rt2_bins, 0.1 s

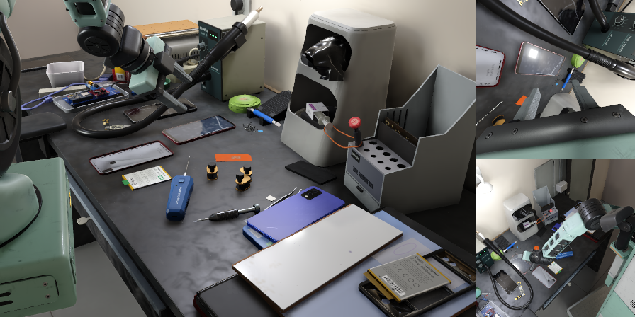R 536 464 106, 67 24 -70, 35 74 58, 62. Camera 339 -527 493, 27 84 -47, 95 -31 0

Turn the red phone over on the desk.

0 126 129 123 112 124 144 67
